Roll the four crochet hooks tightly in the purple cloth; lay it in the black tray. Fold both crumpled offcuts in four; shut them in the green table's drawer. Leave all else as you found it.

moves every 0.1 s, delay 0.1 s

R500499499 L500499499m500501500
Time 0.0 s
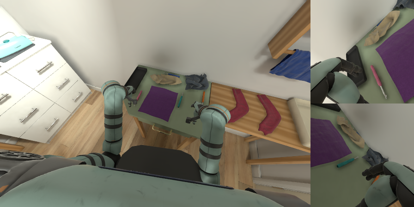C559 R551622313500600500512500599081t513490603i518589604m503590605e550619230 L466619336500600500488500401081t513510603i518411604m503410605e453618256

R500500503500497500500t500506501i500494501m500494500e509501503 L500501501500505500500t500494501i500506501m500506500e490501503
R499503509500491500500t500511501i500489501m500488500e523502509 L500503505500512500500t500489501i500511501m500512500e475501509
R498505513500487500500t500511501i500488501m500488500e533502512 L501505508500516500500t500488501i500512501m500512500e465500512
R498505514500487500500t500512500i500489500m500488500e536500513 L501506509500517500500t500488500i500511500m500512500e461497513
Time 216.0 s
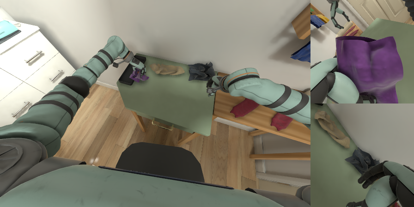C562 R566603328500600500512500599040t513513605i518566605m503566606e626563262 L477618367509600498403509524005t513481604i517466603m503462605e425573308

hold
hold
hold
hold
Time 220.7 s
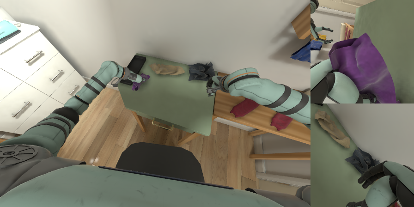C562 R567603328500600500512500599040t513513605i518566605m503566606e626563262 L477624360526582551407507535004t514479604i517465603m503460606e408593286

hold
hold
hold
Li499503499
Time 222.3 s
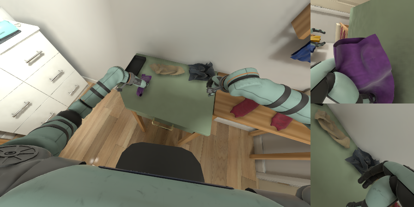C562 R567603328500600500512500599040t513513605i518566605m503566606e626563262 L483630355522583552406503535001t513478604i516464603m504463605e410596284

L508506494499500502500
L507505495498500502500
L506503496498500501500
L505502497498500501500
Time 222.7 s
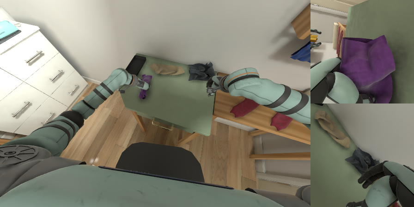C562 R567603328500600500512500599040t513513605i518566605m503566606e626563262 L486632353520584551406501534002t513478604i516463603m504465604e412597284

L505502497498500501500
L505502496t501496500i501503499m499500500
L505502496499500501500t501499500i501501499m500499500
L505503496498500501500t501498500i500502499
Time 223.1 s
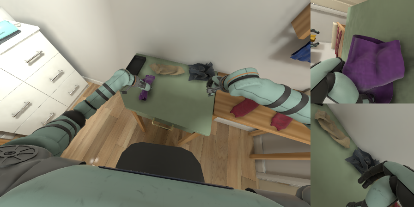C562 R566603328500600500512500599040t513513605i518566605m503566606e626563262 L488634352518585549406500534002t512478604i517463604m503464605e413598284

L505503497498500501500t502495500i499503499m500501500
L504503498t503493499m500502499
Lt504492499i500503499
Lt504492499i500504498
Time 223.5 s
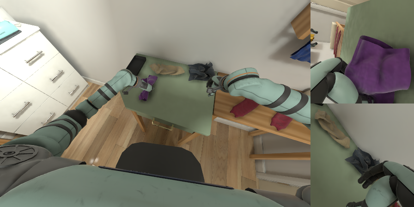C562 R567604328500600500512500599040t513513605i518566605m503566606e626563262 L490634351517586548406500534003t509479604i517464603m503464605e415598285

Lt504492499
Lt504494499i500502499
Lt504493499i499502499
Lt504492498i499503498
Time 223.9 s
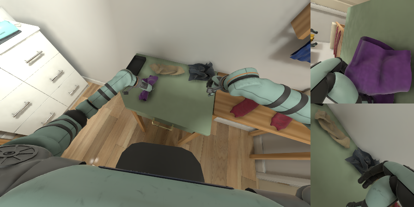C562 R567604328500600500512500599040t513513605i518566605m503566606e626563263 L490634351517586548406500534002t509479604i518465603m504464604e415598285

hold
hold
Lt504494500i500502500
Lt504494500
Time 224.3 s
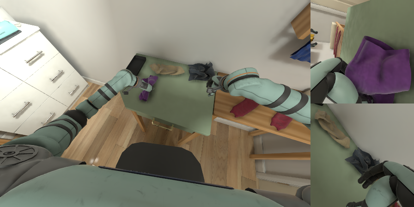C562 R567603328500600500512500599040t513513605i518566605m503566606e626563263 L490634351517586548406500534002t509478603i517464603m504464604e415598285

Lt504493499i500504498
Lt505492499
Lt504494500i500503499
Li500502499
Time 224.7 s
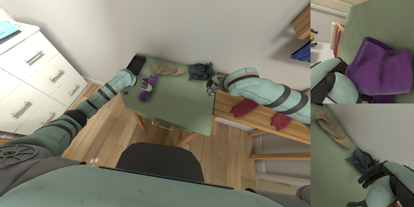C562 R567603328500600500512500599040t513513605i518566605m503566606e626563263 L490634351517586548406500534002t509479604i518464603m503463604e415598286

Lt504494499
Lt504493499i499504498
Lt504492499
hold
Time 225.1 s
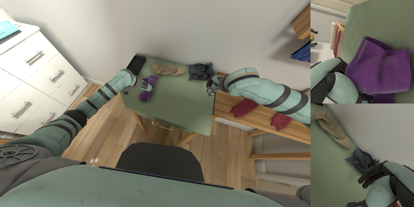C562 R567603328500600500512500599040t513513605i518566605m503566606e626563263 L490634351517586548406500534002t509478604i518464603m503463605e415598286

hold
L499501500498500500500t504497500i500498501m500495501
L499500500497500501500t504509501i502481504m499477503
L500499500497500501500t504519501i500464503m500465502
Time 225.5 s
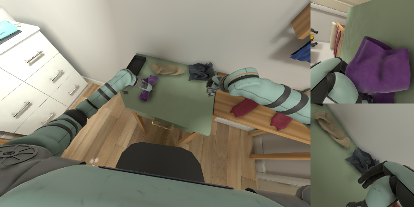C562 R567603328500600500512500599040t513513605i518566605m503566606e626563262 L490634351517587546406500534004t509477604i518462604m503460605e415597286

L500498500496500501500t504520501i501468501m500471500
L500496499497500501500t502516499i499477498m501484498
L499497499498500501500t500506499i499487496m500490498
L499498499498500500500i499493498m500494499
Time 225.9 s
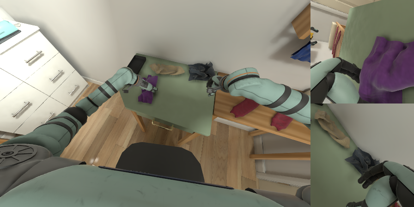C562 R566603328500600500512500599040t513513605i518566605m503566606e626563262 L490634351515589542406500534057t513498605i519429607m503428606e415596287

L500498499498500500500
L501498499498500501500
L501498499498500501500
L500498499498500501500
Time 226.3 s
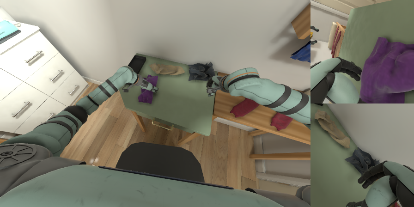C562 R567603328500600500512500599040t513513605i518566605m503566606e626563262 L490634351514591539406500534062t512498604i518423605m503423605e416595289

L500499500498500501500
L500499500498500501500
L500498499498500501500
L500498499498500500500
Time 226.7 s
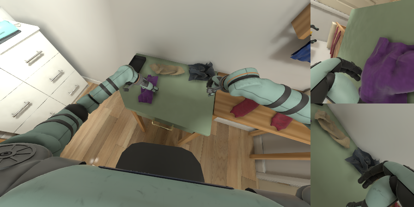C562 R566603328500600500512500599040t513513605i518566605m503566606e626563262 L490634351513592536406500534063t512498604i518423605m503423605e416594290

L500498499498500500500
L500498499498500501500
L500499499498500501500
hold
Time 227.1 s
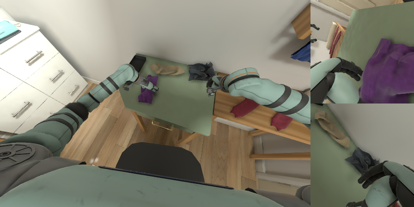C562 R566603328500600500512500599040t513513605i518566605m503566606e626563262 L490634351512593533406500534063t512498604i518423605m503423605e417593291

L500499499499500500500
hold
hold
L498492500499500501500
